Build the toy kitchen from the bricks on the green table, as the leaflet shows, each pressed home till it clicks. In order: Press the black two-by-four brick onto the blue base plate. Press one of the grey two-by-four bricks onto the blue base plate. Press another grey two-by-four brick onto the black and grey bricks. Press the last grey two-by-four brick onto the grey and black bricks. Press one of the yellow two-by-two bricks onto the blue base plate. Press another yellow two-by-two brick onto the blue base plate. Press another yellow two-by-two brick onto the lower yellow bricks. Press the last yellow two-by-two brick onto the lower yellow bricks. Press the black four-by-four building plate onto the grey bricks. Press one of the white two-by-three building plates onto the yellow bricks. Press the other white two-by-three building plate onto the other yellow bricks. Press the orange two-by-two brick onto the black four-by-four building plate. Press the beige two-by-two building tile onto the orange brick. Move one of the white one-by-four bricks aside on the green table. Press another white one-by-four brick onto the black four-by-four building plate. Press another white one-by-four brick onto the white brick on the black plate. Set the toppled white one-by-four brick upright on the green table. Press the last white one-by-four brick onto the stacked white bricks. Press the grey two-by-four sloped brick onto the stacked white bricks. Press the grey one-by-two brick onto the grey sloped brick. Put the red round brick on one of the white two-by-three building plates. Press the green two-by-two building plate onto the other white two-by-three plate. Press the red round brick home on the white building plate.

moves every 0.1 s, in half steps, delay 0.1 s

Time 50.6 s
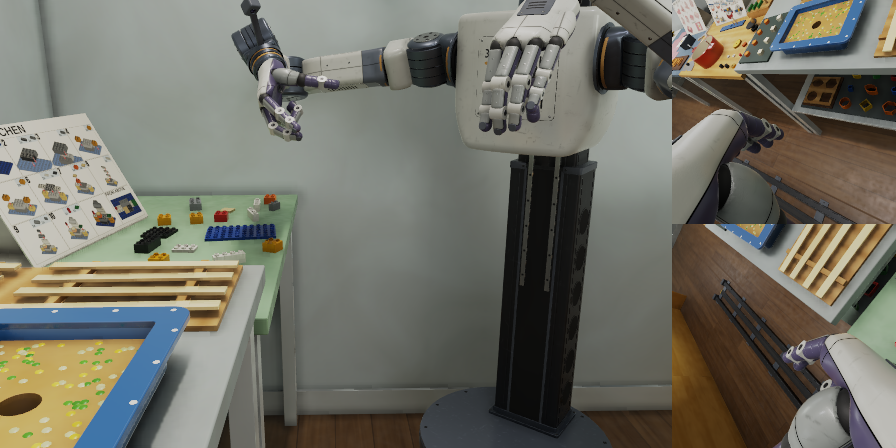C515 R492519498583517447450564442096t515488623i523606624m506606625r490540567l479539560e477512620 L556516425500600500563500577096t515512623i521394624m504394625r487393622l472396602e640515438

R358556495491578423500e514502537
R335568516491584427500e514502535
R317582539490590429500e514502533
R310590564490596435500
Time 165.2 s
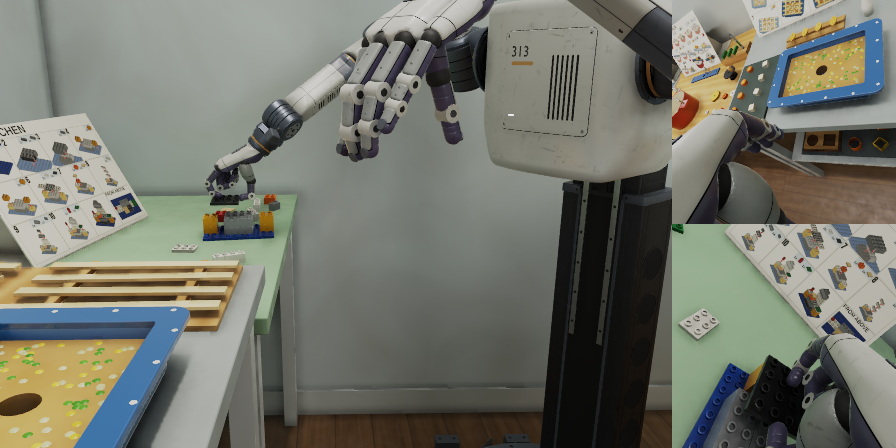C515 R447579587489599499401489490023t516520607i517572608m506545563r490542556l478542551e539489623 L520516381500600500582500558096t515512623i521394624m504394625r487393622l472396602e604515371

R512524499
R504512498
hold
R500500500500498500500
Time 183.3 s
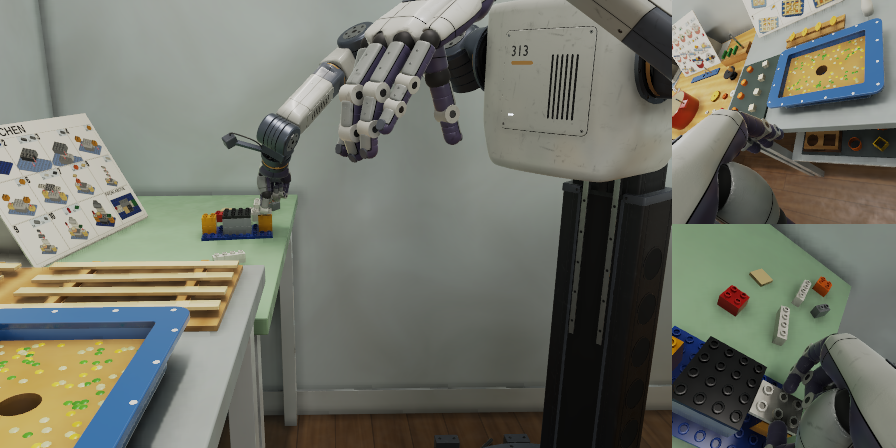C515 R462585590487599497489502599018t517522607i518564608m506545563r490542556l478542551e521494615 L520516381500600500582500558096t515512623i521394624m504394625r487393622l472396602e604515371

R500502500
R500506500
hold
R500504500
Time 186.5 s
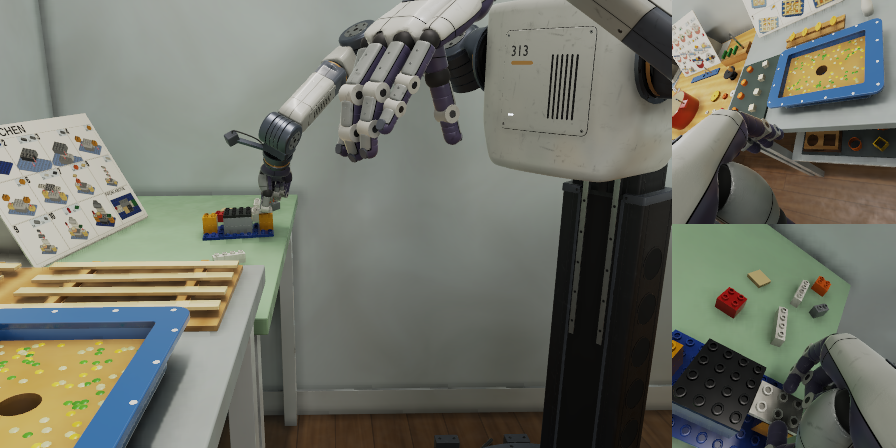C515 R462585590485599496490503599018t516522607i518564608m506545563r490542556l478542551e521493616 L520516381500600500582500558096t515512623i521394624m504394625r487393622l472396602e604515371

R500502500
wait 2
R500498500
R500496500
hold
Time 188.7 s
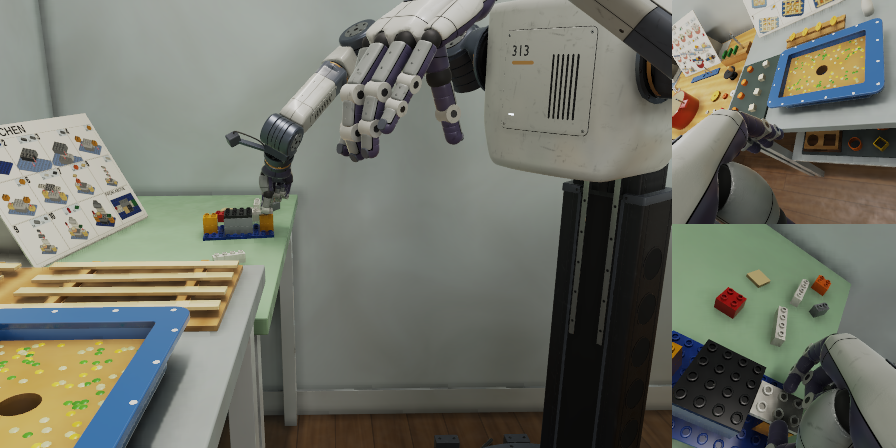C515 R462586590483599496491502600017t516523607i519565609m506545563r490543556l478542551e521493615 L520516381500600500582500558096t515512623i521394624m504394625r487393622l472396602e604515371

R498518502i501486493
R498520502
hold
R500520502
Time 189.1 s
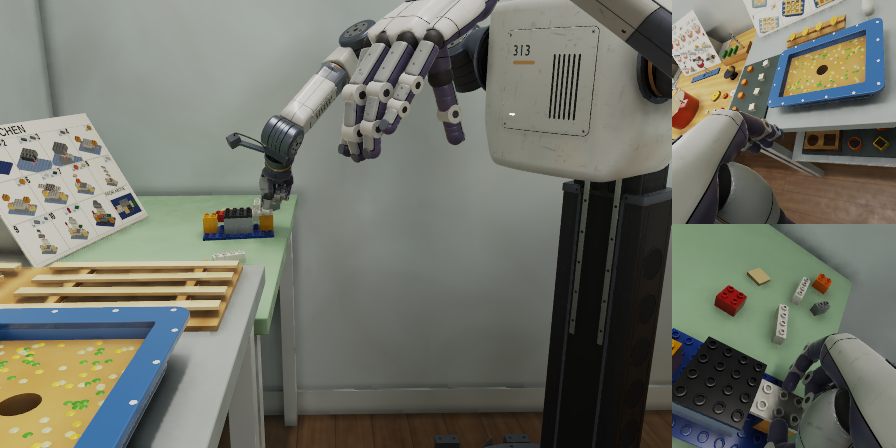C515 R462586590483598496490502600017t516524607i518565608m506545563r490543556l478542551e521493615 L520516380500600500582500558096t515512623i521394624m504394625r487393622l472396602e604515371

hold
Rt501509496
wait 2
R498502502t500505498i501492497
R500502502t499500500i500499500
Rt500497500i500502500
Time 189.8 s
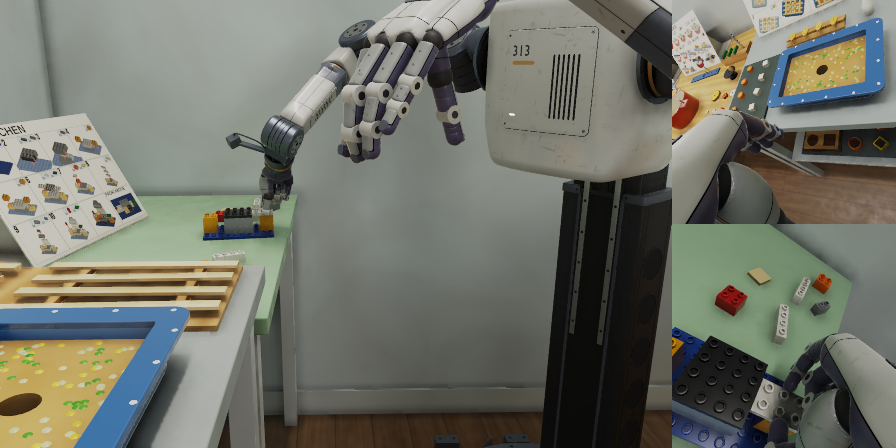C515 R462586590484599496490503599016t516524607i518566609m506545563r490543556l478542551e521493615 L520516381500600500582500558096t515512623i521394624m504394625r487393622l472396602e604515371

Rt500495501i500504500
R500500500t497491501i499512499m500499503r500499502l500499501
R498494500t499494500m500500506r500500504l501497503
R496476494t501499499i499506499m500500506r500499504l501498505
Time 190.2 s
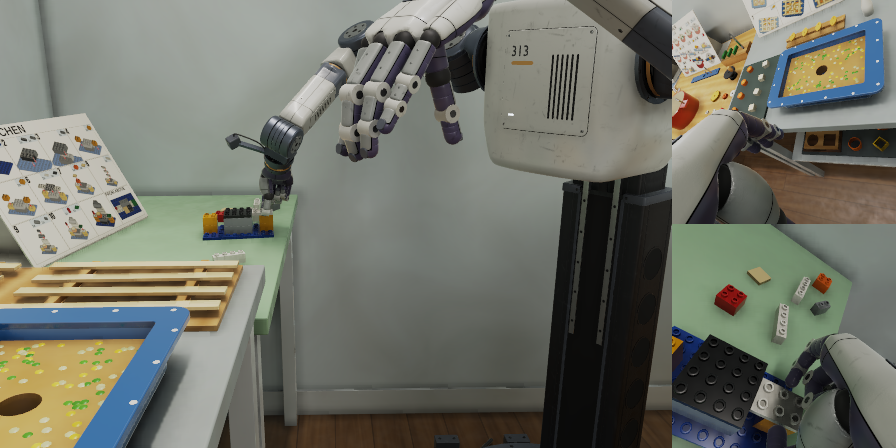C515 R462586590484599496491503600029t514516608i517575608m506544566r490542558l478540552e521493615 L520516381500600500582500558096t515512623i521394624m504394625r487393622l472396602e604515371

R491460483m500500506l500499503
R473458454500498498500m500499505r500497504l500500502
R453468425500496496500m500499504r500498504l500500502
R440482404502494496500r500499504
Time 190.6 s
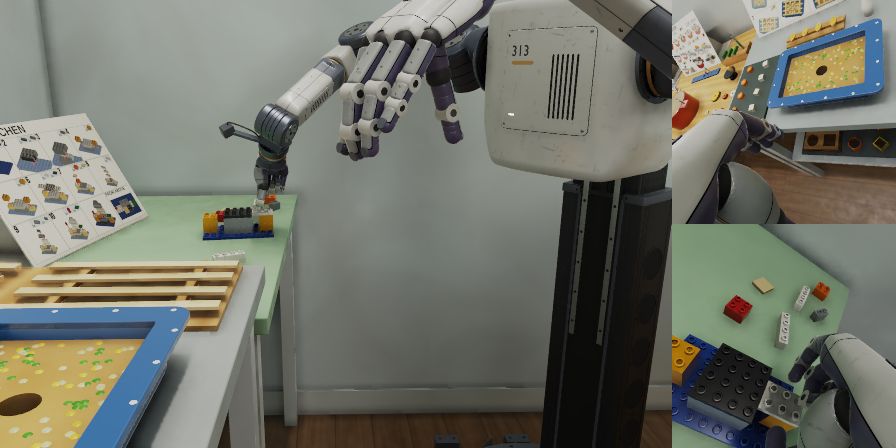C515 R458579582485599496489503599028t516517607i516577608m506543573r490540563l478539556e518496614 L520516381500600500582500558096t515512623i521394624m504394625r487393622l472396602e604515371

R436492400502494496500r500500502l500500502
R438498400502492494500r500500502
R440498402502492494500l500500502
R440500402502492494500
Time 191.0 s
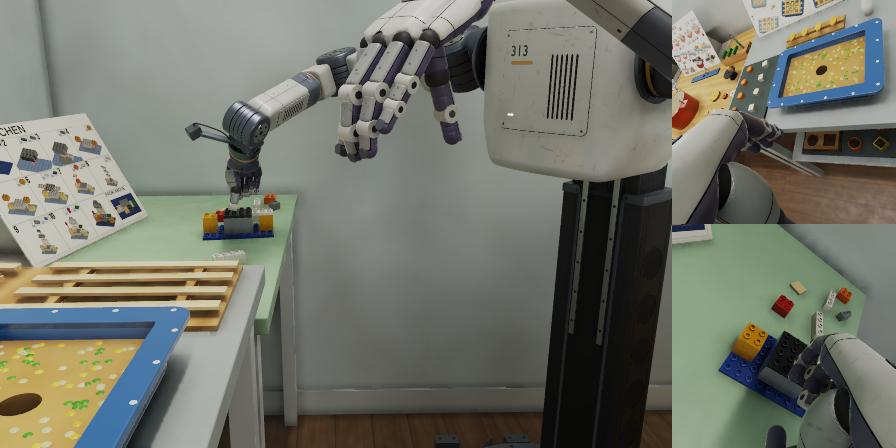C515 R445577562489599497484502599028t516517607i516577608m506543574r490540566l478539558e504510601 L520516381500600500582500558096t515512623i521394624m504394625r487393622l472396602e604514371

R440504404502492494500l501500501e437546414
R438508402502492494500
R440510402502492494500
R440514402502492494500
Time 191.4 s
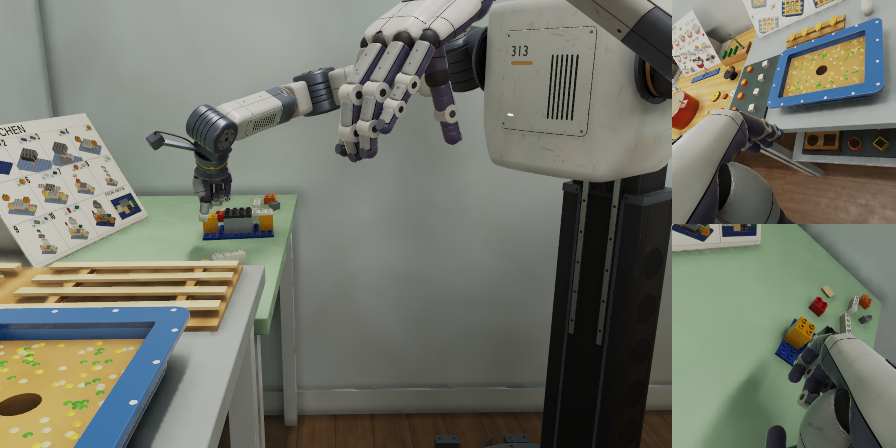C515 R433579543494600498479501598028t516517607i516577608m506543574r490540566l479539559e493519583 L520516381500600500582500558096t515512623i521394624m504394625r487393622l472396602e604515371

R440516402502492494500
R442520404502494496500
R442524406502494496500
R445532412502494498500
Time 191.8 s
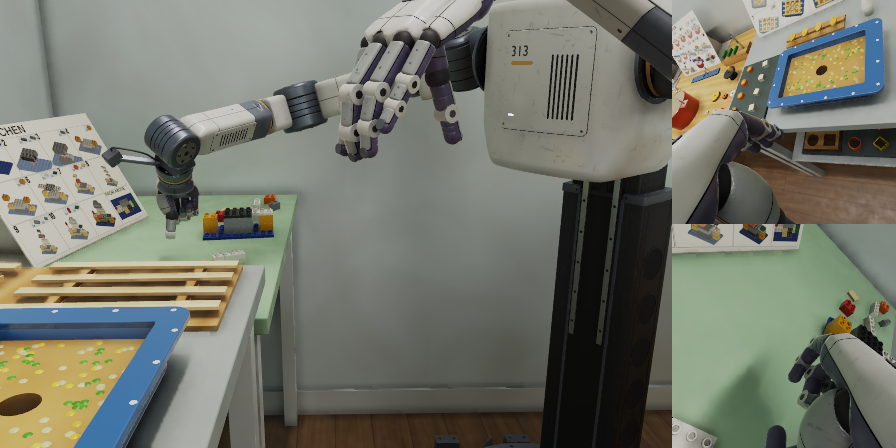C515 R422582524499600499475500597028t516517607i516577608m506543574r490540566l479539559e485524559 L520516381500600500582500558096t515512623i521394624m504394625r487393622l472396602e604515371

R451540421502494498500
R465546444
R482542471
R493528492
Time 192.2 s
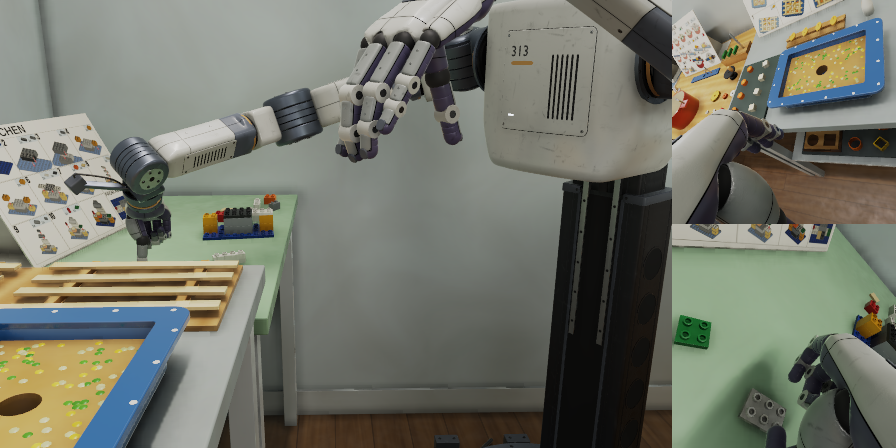C515 R415590512500600500472500596028t516517607i516577608m506543574r490540566l479539559e484527540 L520516381500600500582500558096t515512623i521394624m504394625r487393622l472396602e604515371

hold
hold
hold
R500502500
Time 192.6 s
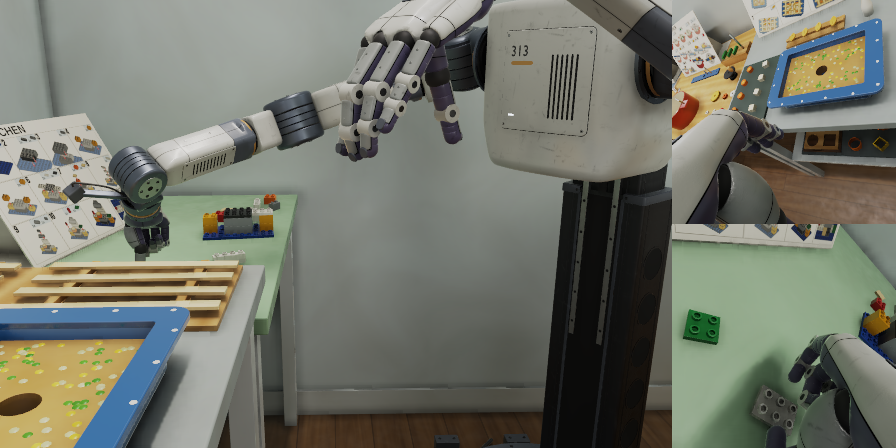C515 R415592511500600500472500596028t516517607i516577608m506543574r490540566l479539559e485527539 L520516381500600500582500558096t515512623i521394624m504394625r487393622l472396602e604515371

R500506500
R500514502
R500522502500498500500e500502496
R500528502
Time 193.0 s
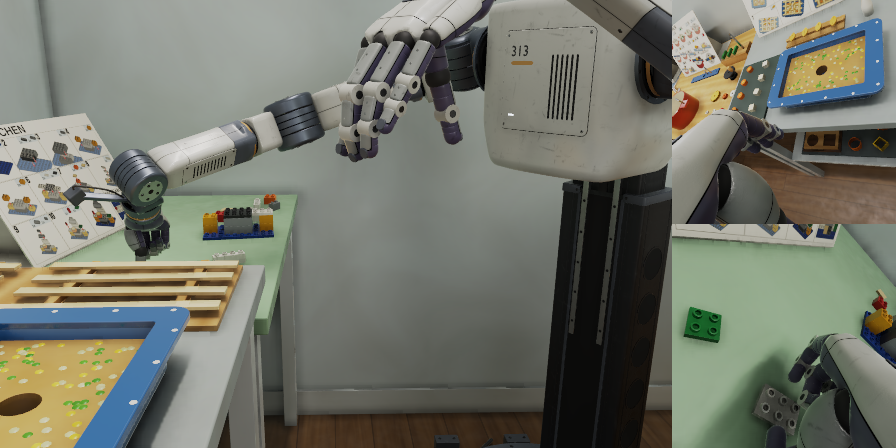C515 R415594512500600500472500596028t516517607i516577608m506543574r490540566l479539559e485528538 L520516381500600500582500558096t515512623i521394624m504394625r487393622l472396602e604515371

R500524500
hold
hold
hold
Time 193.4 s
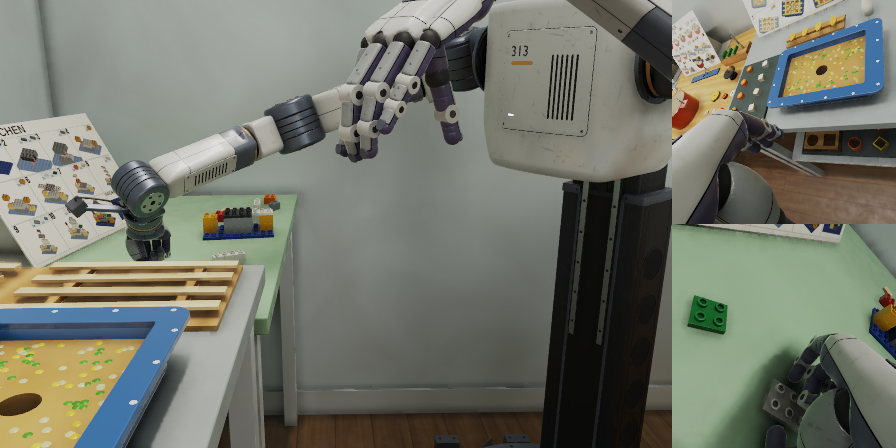C515 R415597512500600500471500596027t516518607i516577608m506543574r490540566l479539559e485529538 L520516381500600500582500558096t515512623i521394624m504394625r487393622l472396602e604515371

R500500500t500506500i500495500
hold
Ri500495500
Ri501495500
Ri501495500
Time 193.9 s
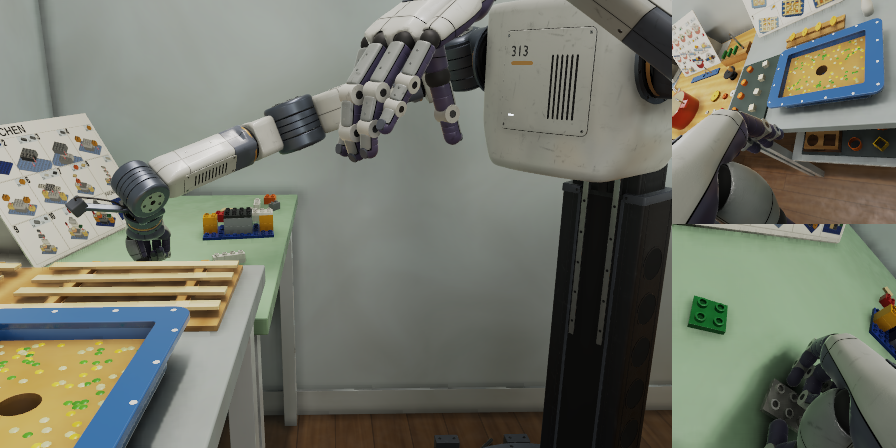C515 R415597512500600500471500596018t516523607i517570608m506543574r490540566l479539559e485529538 L520516381500600500582500558096t515512623i521394624m504394625r487393622l472396602e604515371

Ri501495500
Rt501503499i500495500
Rt501504500i499500500
R500502500t500501499i500499499
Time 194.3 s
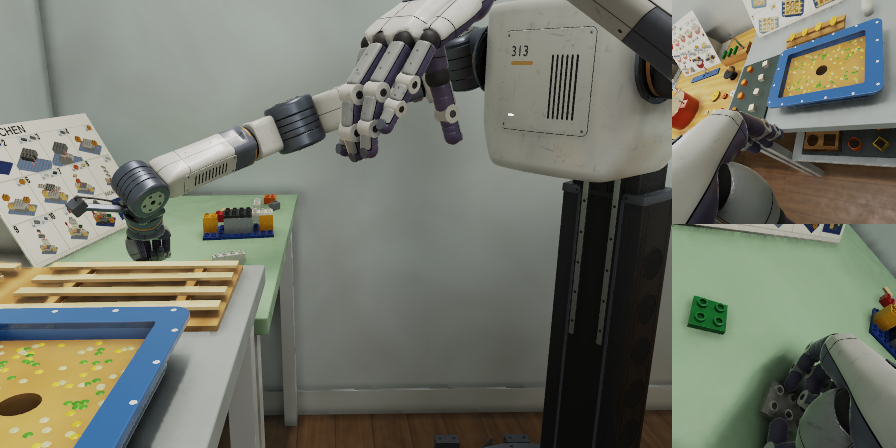C515 R415597512500600500471500596016t517524607i517567608m506543574r490540566l479539559e485529538 L520516381500600500582500558096t515512623i521394624m504394625r487393622l472396602e604515371

Rt500503499i501496498m500500498r500500498l500500498
Rt500502499m500500497r500500497
Rt500503499i501495499m500500497l500500497
R498504500t500504498i501494498m500500497r500500497
Rm500500497r500500497l501501498
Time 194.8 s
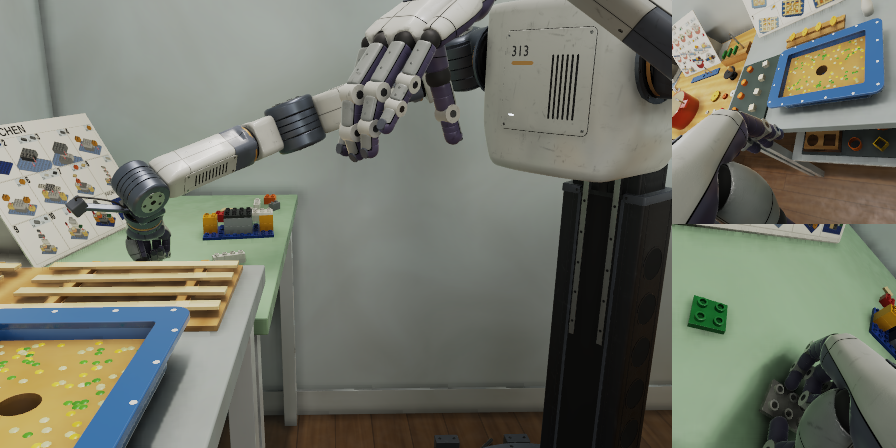C515 R415597512500600500471500596015t517525607i518567608m506543571r490540563l479539557e485529537 L520516381500600500582500558096t515512623i521394624m504394625r487393622l472396602e604515371

R500502500i501493498m500500497r500500497l501501498
hold
Rm500500497r500500497l500500498
hold
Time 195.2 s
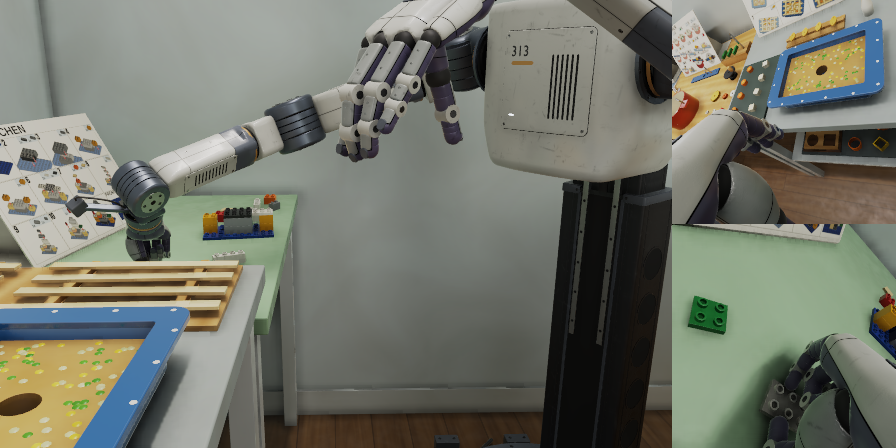C515 R415597512499600500471500596015t517525607i518567608m506543567r490540560l479540554e485529537 L520516381500600500582500558096t515512623i521394624m504394625r487393622l472396602e604515371

Rm500500497r500501497l500500498
hold
hold
R500496500m500501499r499501499l500501499
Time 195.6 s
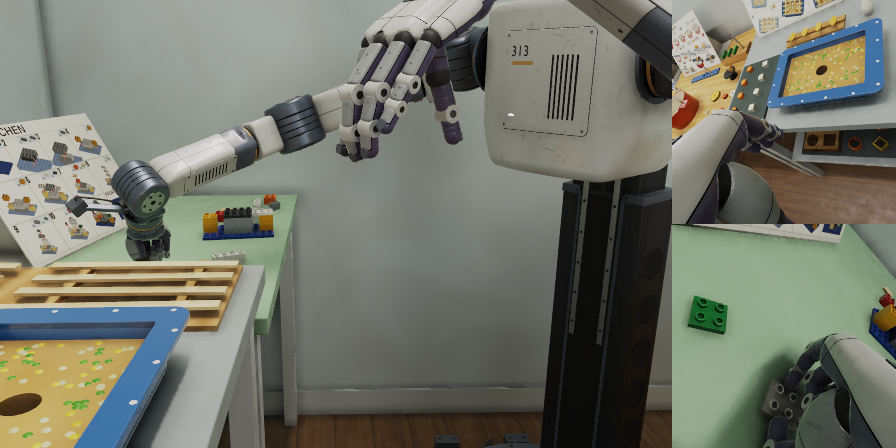C515 R415597512499600500471500596015t517525607i518567608m506543564r491541557l479540552e485529537 L520516381500600500582500558096t515512623i521394624m504394625r487393622l472396602e604515371

R500490500
R498482500
R500476502m500501499r500502499l500501499
R502468506
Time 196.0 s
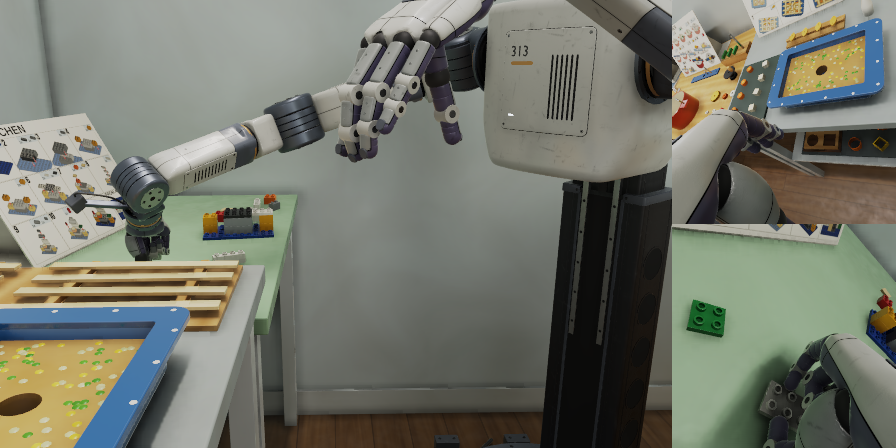C515 R415594512500600500471500596016t517525607i518567608m506544563r490542556l478541551e485528539 L520516381500600500582500558096t515512623i521394624m504394625r487393622l472396602e604515371

R503464512500502500500
R508458533
R513456555500504502500
R519458579498504504500
